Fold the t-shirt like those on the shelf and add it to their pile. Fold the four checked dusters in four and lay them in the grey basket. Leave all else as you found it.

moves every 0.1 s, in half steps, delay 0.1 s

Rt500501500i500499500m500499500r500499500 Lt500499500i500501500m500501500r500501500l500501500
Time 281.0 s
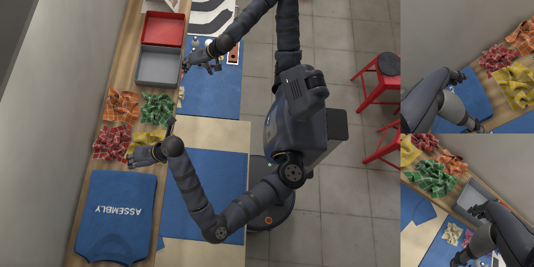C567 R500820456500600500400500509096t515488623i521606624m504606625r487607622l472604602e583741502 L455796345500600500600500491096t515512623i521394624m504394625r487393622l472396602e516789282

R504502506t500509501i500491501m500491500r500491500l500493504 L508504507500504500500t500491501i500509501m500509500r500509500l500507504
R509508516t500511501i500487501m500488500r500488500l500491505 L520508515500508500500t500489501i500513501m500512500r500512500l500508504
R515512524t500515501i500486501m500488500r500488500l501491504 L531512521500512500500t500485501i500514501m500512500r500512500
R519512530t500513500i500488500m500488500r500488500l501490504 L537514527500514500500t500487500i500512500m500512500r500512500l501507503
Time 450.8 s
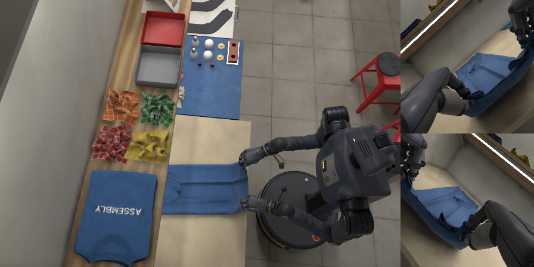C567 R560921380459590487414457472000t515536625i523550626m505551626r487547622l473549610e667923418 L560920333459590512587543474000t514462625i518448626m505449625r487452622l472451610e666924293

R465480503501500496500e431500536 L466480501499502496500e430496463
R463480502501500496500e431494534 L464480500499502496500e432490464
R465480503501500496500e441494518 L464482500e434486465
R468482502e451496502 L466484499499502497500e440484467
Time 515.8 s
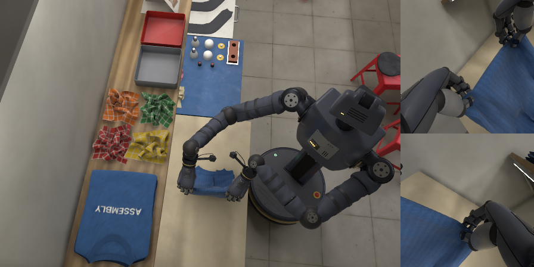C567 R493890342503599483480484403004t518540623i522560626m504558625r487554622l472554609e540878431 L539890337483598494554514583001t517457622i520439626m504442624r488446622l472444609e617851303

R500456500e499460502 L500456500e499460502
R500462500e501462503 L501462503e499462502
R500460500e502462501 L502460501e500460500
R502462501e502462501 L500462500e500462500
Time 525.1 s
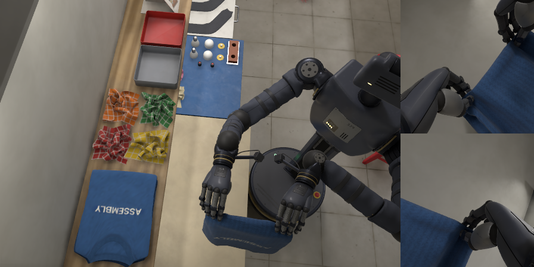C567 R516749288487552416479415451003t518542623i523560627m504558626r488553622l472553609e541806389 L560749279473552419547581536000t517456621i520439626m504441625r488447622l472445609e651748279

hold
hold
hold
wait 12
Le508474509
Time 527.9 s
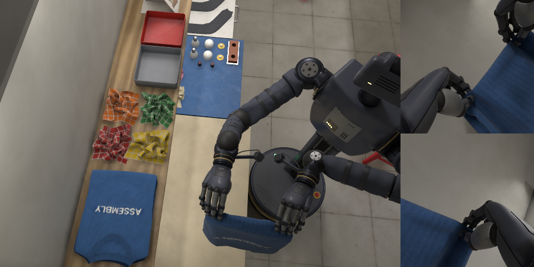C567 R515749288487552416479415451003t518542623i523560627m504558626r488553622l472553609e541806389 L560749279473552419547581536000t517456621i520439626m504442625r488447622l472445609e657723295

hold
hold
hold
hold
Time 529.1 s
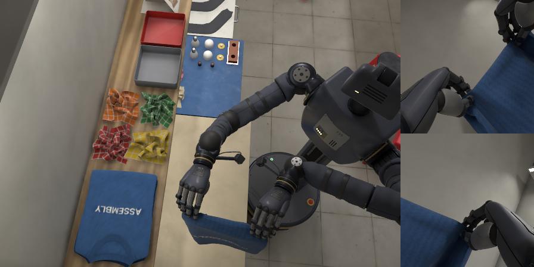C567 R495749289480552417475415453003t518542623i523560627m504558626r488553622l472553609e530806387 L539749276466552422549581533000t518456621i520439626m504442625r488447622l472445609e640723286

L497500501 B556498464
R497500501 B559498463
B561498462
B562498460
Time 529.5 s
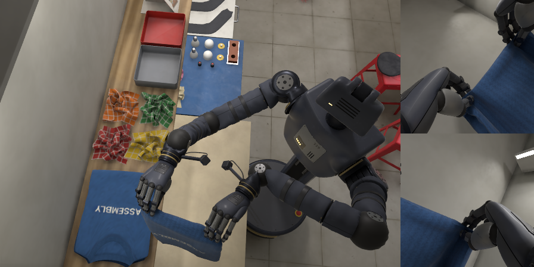C567 R464749292471552420470415456003t518542623i523561627m504558626r488553622l472553609e511806386 L506749275458552426552581527000t518456621i520439626m504442625r488447622l472445609e609723274

R497500503 B562498460
B560498462
B556498464
B551498467
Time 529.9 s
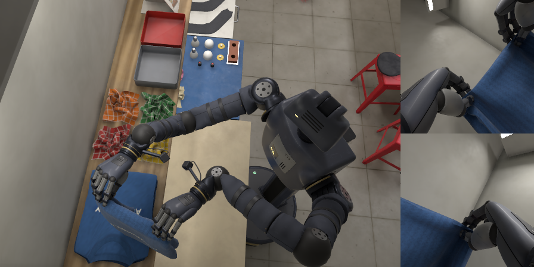C567 R430749299462552424465415460003t518542623i523561627m504558626r488553622l472553609e489806387 L470749277450552431556581521000t518456621i520439626m504442625r488447622l472445609e572723264

B546498471
B540499476
R508496501 B532499481
B524499485
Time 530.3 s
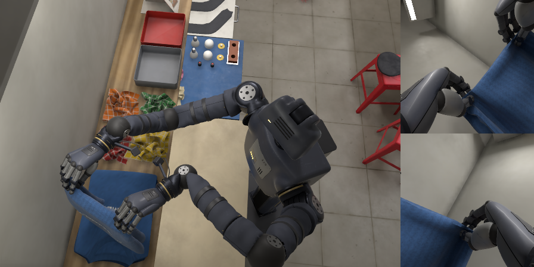C567 R407749307455552427462415463003t518542623i523561627m504558626r488553622l472553609e472806390 L445749281444552436557581516000t518456621i520439626m504442625r488447622l472445609e544723259

L511496499 B515499490
R510494501
hold
hold
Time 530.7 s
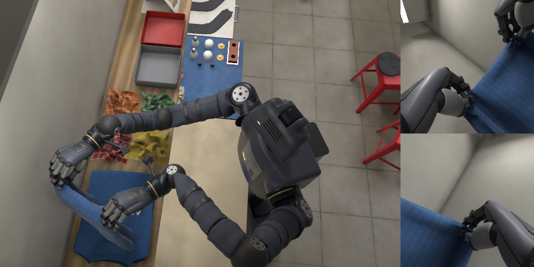C567 R401749309454552428461416464003t518542623i523561627m504558626r488553622l472553609e467806391 L438749283442552437558580514000t518456621i520439626m504442625r488447622l472445609e534723258

hold
hold
hold
hold
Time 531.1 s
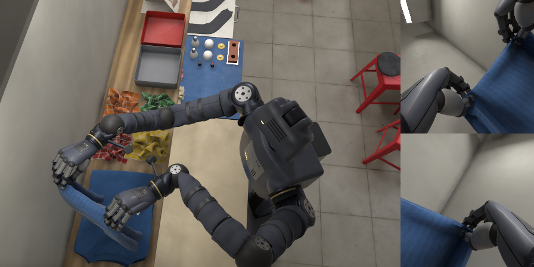C567 R403749309453552428461415464003t518542623i523561627m504558626r488553622l472553609e467806391 L440749283442552437557581514000t518456621i520439626m504442625r488447622l472445609e535723258

hold
hold
B500500500
hold
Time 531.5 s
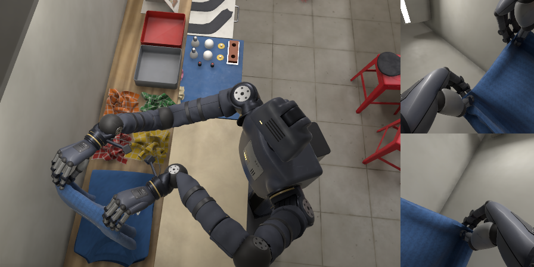C567 R402749310453552428461415464003t518542623i523561627m504558626r488553622l472553609e467806391 L440749283442552437557581514000t518456621i520439626m504442625r488447622l472445609e535723258

hold
hold
hold
hold
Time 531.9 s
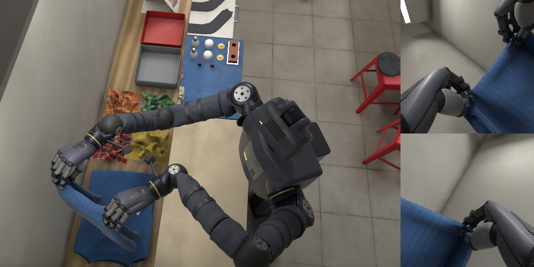C567 R402749309453552429461415464003t518542623i523561627m504558626r488553622l472553609e467806391 L439749283442552437557581514000t518456621i520439626m504442625r488447622l472445609e535723258

hold
hold
hold
hold
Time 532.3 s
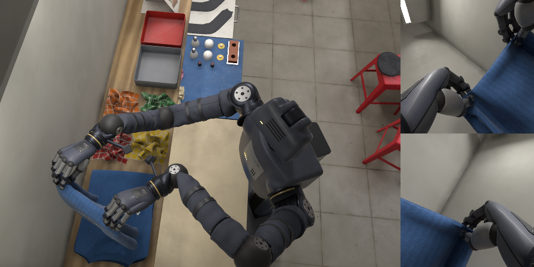C567 R402749310453552429461415464003t518542623i523561627m504558626r488553622l472553609e467806391 L440749283442552437557581514000t518456621i520439626m504442625r488447622l472445609e535723258

hold
hold
hold
hold
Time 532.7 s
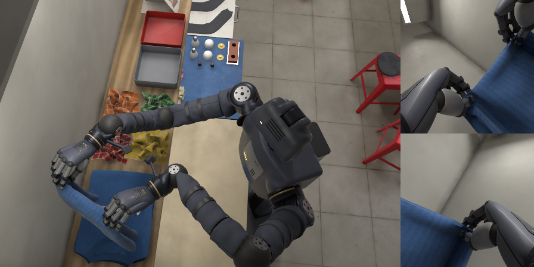C567 R402749310453552429461415464003t518542623i523561627m504558626r488553622l472553609e467806391 L439749283442552437557581514000t518456621i520439626m504442625r488447622l472445609e535723258

hold
hold
hold
hold
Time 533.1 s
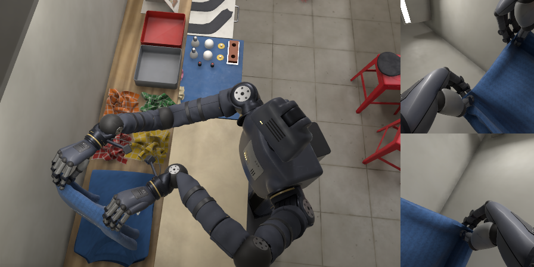C567 R402749310453552429461415464003t518542623i523561627m504558626r488553622l472553609e467806391 L439749283442552437557581514000t518456621i520439626m504442625r488447622l472445609e535723258

hold
hold
hold
hold
hold
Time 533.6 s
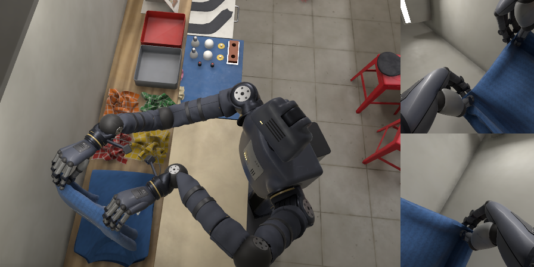C567 R402749310453552429461415464003t518542623i523561627m504558626r488553622l472553609e467806391 L439749283442552437557581514000t518456621i520439626m504442625r488447622l472445609e535723258

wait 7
R501500498
R498500487e497490503 L503500492500496500500
R496498475498498499500e494480506 L503500484500492500500
R495498466498496499500e492474506 L505500480500490500500
R493500458498496499500e492472497 L505500479498490499500
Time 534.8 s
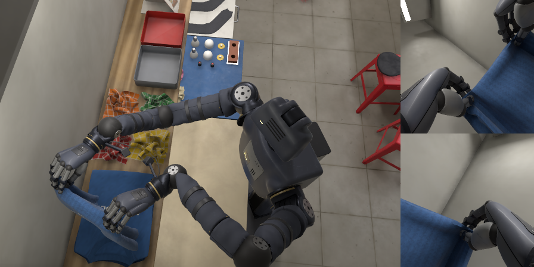C567 R401749306454552428461415464003t518542623i523561627m504558626r488553622l472553609e466804392 L440749281445552435557581517000t518456621i520439626m504442625r488447622l472445609e534723258

R493498453498496499500e494470492 L505498474498488499500
R494498449498496499500m500491496e495468484 L503498472498486499500
R495500447497496501500 L503500473498486499500
R492498449497496501500 L503500473499486502500
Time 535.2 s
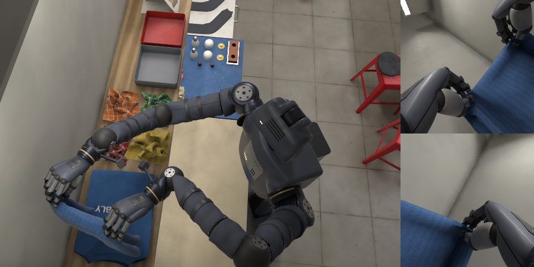C567 R400749295457551426462415463003t518542623i523561627m504558626r488553622l472553609e465797390 L441749275451552430555581521000t518456621i520439626m504442625r488447622l472445609e534723258

R492498449498496499500 L503500473499486502500
R493500451498496499500 L504498476498486499500
R496500456498496499500 L503498478498488499500
R496498463498496499500 L502500482498488499500
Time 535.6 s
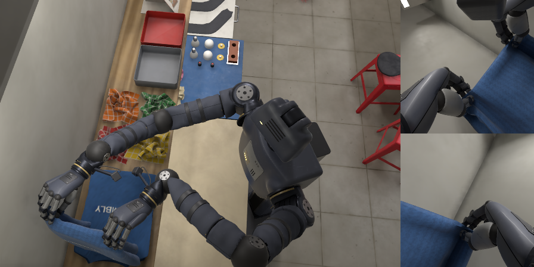C567 R398749284460551424463415463003t518542623i523560627m504558626r488553622l472553609e466792381 L441749269459551425553581526000t518456621i520439626m504442625r488447622l472445609e533724259

R497498465 L501500484500490500500
R498502470497498501500 L501502485500492500500
R498502470 L501502484500492500500
R498504470500498500500 L501504485498492499500e496498507
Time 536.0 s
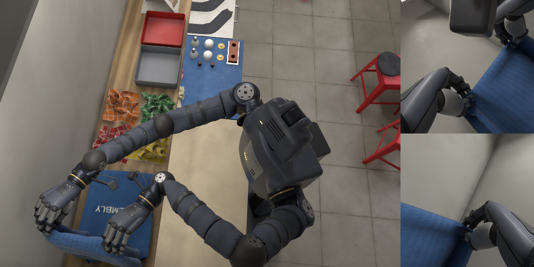C567 R397749276462550422464414463003t518542623i523560627m504558626r488553622l472553609e467788375 L442749265464551422551581529000t518456621i520439626m504442625r488447622l472445609e532725259

R498506470500498500500 L501506485498492499500
R499506472498498499500e506482481 L500506487500492500500
R498506476498498499500e505480485 L500506487500492500500
R497506478e506482483 L501506490500494500500
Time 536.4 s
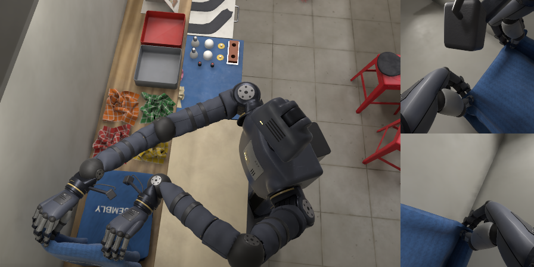C567 R397750269464550421464414463003t518542623i523560627m504558626r488553622l472553609e469784370 L442751262469551420549581532000t518456621i520439626m504442625r488447622l472445609e531725260

R499506478498498499500e506484481 L501508492500494500500
R500506481e508486482 L501506490498494499500e495500502
R499504485499498502500e508488484 L501504492e497502501
R499504489e506492487 L501504496500498500500
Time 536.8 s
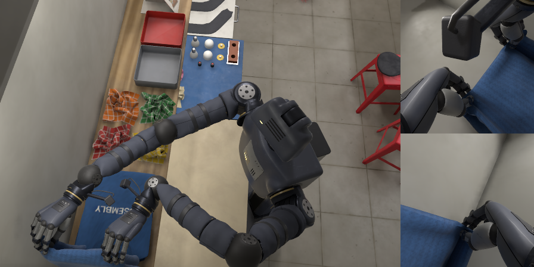C567 R396752265465549420465414463003t518542623i523560627m504558626r488553622l472553609e470781366 L442752259473550418548581534000t518456621i520439626m504442625r488447622l472445609e529726260

Re502494494 L501500498
hold
hold
hold
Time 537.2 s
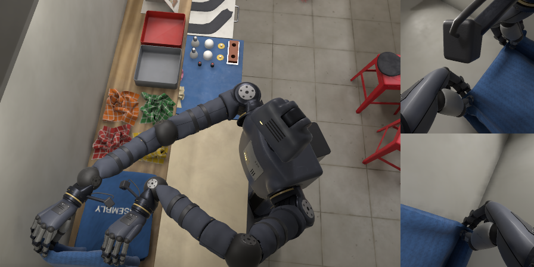C567 R396752263465549420465414462003t518542623i523560627m504558626r488553622l472553609e471780364 L441752259473551418548581534000t518456621i520439626m504442625r488447622l472445609e529726260

hold
hold
hold
R500500500 L504500501
hold
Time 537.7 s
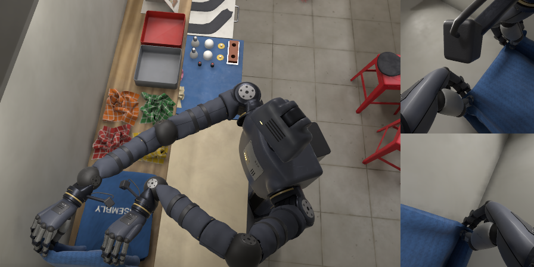C567 R396752264465549420465414462003t518542623i523560627m504558626r488553622l472553609e471780364 L441752259473551418548581534000t518456621i520439626m504442625r488447622l472445609e529726260

L502498501
hold
hold
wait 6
R501508503500498500500 L503508503500498500500
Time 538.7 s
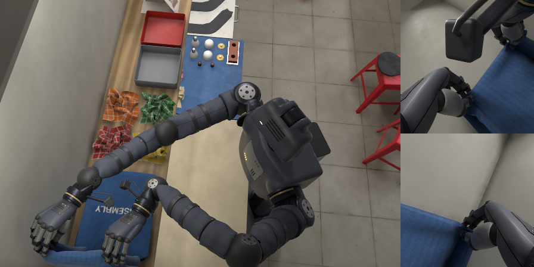C567 R396752263465549420465414462003t518542623i523560627m504558626r488553622l472553609e471780364 L442752259473551418548581534000t518456621i520439626m504442625r488447622l472445609e529726260

R502516507501498498500 L504518506
R501522511503496499500e490512516 L503524510501500503500
R501524511503494499500e492510518 L501524511501500503500
R501522517504494499500e490510522 L502522518502498501500
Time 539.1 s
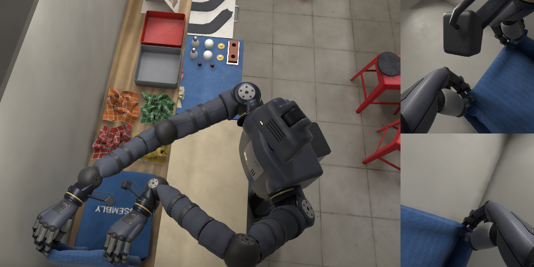C567 R397756264467550420466415461003t518542623i523560627m504558626r488553622l472553609e470782366 L442756260473551418547581535000t517456621i520439626m504442625r488447622l472445609e528727260

R501518522506492500500e491506526 L505518523504498499500
R502514530507490498500t501524489 L505514529507498498500
R503516535507488498500 L505516535507498498500
R502520537507488498500 L504518537507498498500
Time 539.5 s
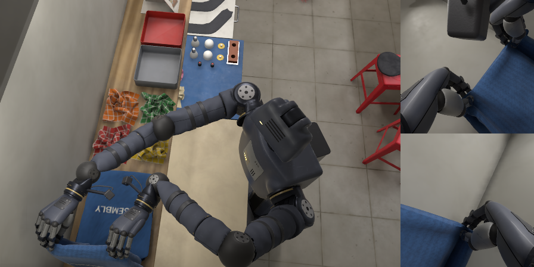C567 R397760269472554420467417455003t518541623i523560627m504558626r488553622l472553609e468783372 L443760264475554419547580538000t517456621i520439626m504442625r488447622l472445609e525729262

R502522539508488496500 L504522537509498499500
R503524541510488497500 L504524539510496497500
R503526541510488497500 L503526541510496497500e480508527
R503528541509488499500l500499500 L504528544511496498500e480508527
